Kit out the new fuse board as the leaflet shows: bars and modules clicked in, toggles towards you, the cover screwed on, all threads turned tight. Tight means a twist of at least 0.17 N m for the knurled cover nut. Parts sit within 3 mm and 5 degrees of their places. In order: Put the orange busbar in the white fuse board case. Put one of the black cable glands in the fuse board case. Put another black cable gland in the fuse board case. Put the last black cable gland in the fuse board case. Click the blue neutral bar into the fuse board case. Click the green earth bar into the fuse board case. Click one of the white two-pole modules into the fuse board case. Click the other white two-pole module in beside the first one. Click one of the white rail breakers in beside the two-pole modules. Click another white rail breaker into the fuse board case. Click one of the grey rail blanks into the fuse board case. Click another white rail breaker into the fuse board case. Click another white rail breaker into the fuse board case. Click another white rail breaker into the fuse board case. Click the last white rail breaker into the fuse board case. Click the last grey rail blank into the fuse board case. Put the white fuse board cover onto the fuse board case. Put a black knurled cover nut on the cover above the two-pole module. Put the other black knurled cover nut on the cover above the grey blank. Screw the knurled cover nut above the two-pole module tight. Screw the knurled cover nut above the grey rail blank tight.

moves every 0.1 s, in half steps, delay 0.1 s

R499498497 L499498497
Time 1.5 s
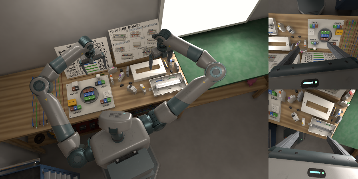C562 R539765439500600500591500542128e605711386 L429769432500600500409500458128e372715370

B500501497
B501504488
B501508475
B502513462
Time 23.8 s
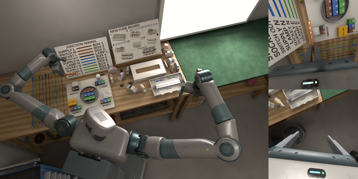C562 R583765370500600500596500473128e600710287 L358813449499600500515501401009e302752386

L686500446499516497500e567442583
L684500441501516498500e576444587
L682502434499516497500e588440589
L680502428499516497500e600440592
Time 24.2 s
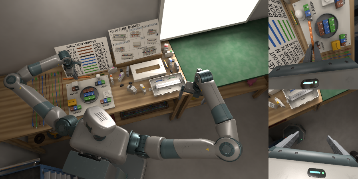C562 R583765370500600500596500473128e600710287 L386813441499600501507501400009e313743398

L677504425499516497500e615436592
L677504421499514497500
L673504419499514497500
L671506414496514498500e654448589
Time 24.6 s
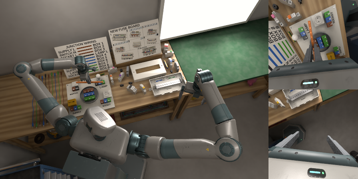C562 R583765370500600500596500473128e600711287 L413813431499600502499502400009e331733413

L667506412496514498500e664450580
L666506411496514498500e674454571
L664506409497514497500e680460561
L662506405499514497500e687466551
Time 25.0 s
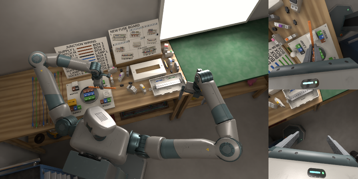C562 R584766370500600500596500473128e600711287 L438814418499600501492501400009e357725424

L659506402499512497500e692470538
L658506399499512497500e695476526
L654508398496512498500e694482513
L641508403496512498500
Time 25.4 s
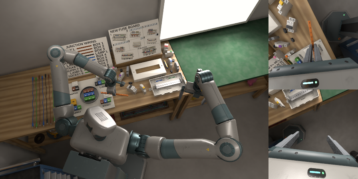C562 R584765370500600500596500473128e600710287 L462815404499600501485501401009e387720429

L624506411498510499500
L596504428499508497500
L568502448
L537502468
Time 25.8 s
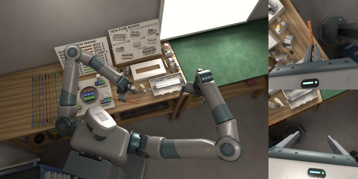C562 R584766370500600500596500473128e600710287 L479816392499600501480500402009e408719427

hold
hold
hold
hold
hold
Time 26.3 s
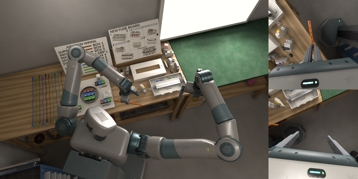C562 R584765370500600500596500473128e600710287 L482816390500600500480500402009e411719427

hold
hold
L496500500
hold
hold
L496498498
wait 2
B501499501
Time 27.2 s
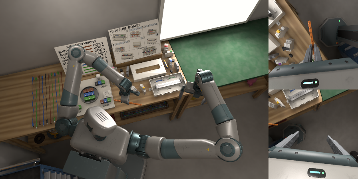C562 R584765370500600500596500473128e600710287 L481816390500600500480500402009e411719427

B503494504
B505486508
B508477512
B511469515
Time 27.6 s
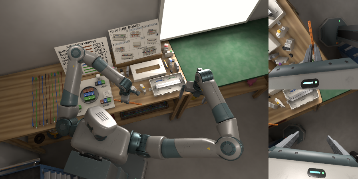C562 R586765372500600500597500475128e605711291 L483816391500600500482500402009e414719427

B515463519
B517457522
B519451526
B521446529
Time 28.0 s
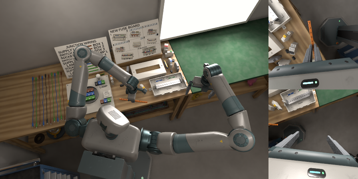C562 R599766382500600500598500480128e625711303 L496816395500600500487500401009e425719427

B524442531
B525438532
B526435534
B527433535
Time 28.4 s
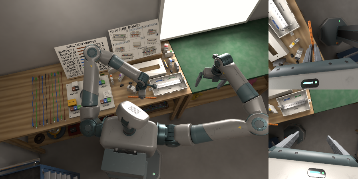C562 R618766399500600500599500490128e651711324 L514816403500600500497500400009e440719428

B528432536
B528432536
B527432536
B526434535
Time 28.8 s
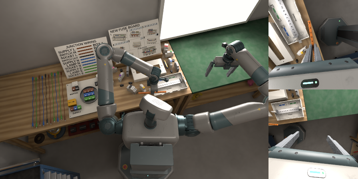C562 R637766421500600500600500500128e678710349 L533816414500600500507500400009e457719430

B525436534
B524440531
B523444529
B521449527
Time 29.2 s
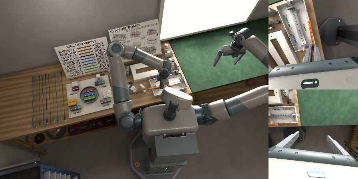C562 R653766442500600500600500510128e700710374 L550816425500600500517500401009e472719434

B518454525
B515460521
B513467517
B510474513
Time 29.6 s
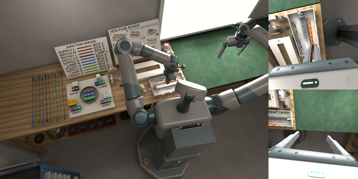C562 R662766459500600500599500517128e713710392 L561816434500600500523500403009e482719438

B507482510
B504490506
hold
hold
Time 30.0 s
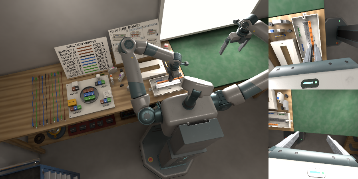C562 R666766465500600500598500519128e716710398 L565816438500600500526500403009e485719439

hold
hold
hold
hold
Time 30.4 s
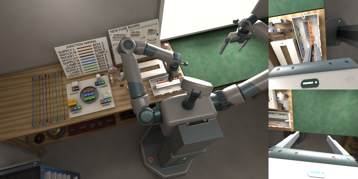C562 R665765464500600500598500519128e716710398 L564816437500600500526500403009e485719439

hold
hold
L505510493510500502500
R499498497 L512528492520502504500
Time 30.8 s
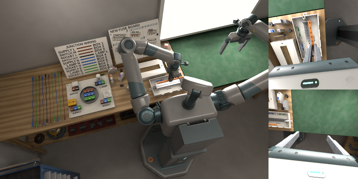C562 R665765465500600500598500519128e717710398 L564816437500600500526500403009e485719439

L517562490524502506500
L515592491522502505500
L509618493e566556539
L502628494508500501500
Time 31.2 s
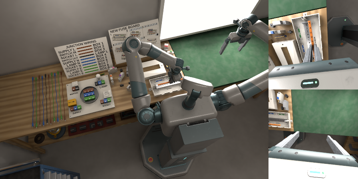C562 R666766464500600500598500519128e717711398 L567826437497599511525512404009e496721443

L499610497
L500582496
L500548496
hold
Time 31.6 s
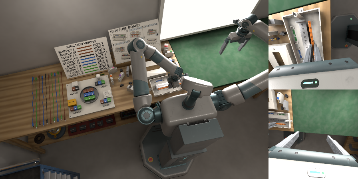C562 R665766465500600500598500519128e716710398 L567843436496599513525514404009e501731447

hold
hold
hold
hold
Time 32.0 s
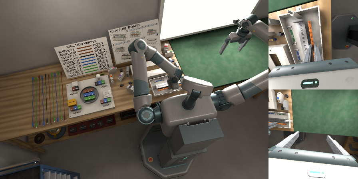C562 R665766465500600500598500519128e717710398 L567845436496599514525514404009e502732448

L497504501498500499500
L497510503
L497514503
L497514501
L496510498
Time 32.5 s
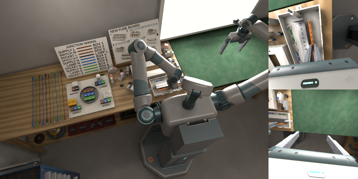C562 R665766465500600500598500519128e717710398 L567847437497599513525513404009e501734448

L493506495
L494504493496500498500
L498504490492500499500
L499506493481500494500
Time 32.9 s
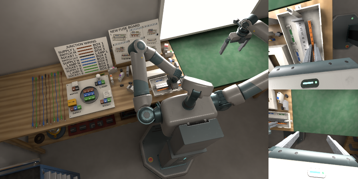C562 R666766465500600500598500519128e717710398 L567847437497599512525512404009e500735448

L500506496473500493500e458526502
L499510497476500494500
L498508499
L498506499494500498500
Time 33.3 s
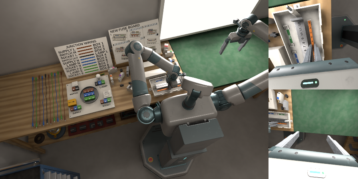C562 R665766465500600500598500519128e716710398 L567848436500600500525500403009e495738449

hold
hold
hold
hold
L498502499500500500510
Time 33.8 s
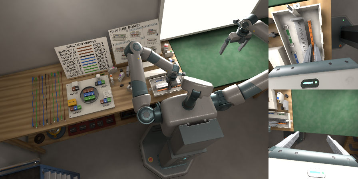C562 R665766465500600500598500519128e717710398 L567848436500600499525499403009e494738449

L498500499500500500505
hold
L497496501
L499478497
